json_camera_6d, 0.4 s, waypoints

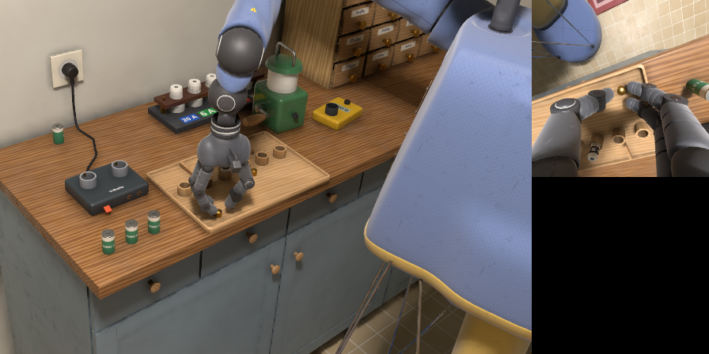R -99 53 1501, -9 81 57, -95 10 -30, 20, tips 0 -22 177, 15 20 178, -15 21 178. Camera 1817, 9 -82 -57
{"arm": {"position": [-0.099, 0.053, 1.501], "rotation": [0.303, 0.573, -0.762, -0.948, 0.103, -0.300], "gripper": 0.020, "thumb": [0.000, -0.022, 0.177], "index": [0.015, 0.020, 0.178], "middle": [-0.015, 0.021, 0.178]}}

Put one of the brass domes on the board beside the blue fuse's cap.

{"arm": {"position": [-0.099, 0.067, 1.514], "rotation": [0.309, 0.572, -0.760, -0.946, 0.107, -0.305], "gripper": 0.021, "thumb": [0.000, -0.023, 0.177], "index": [0.015, 0.020, 0.177], "middle": [-0.015, 0.021, 0.178]}}
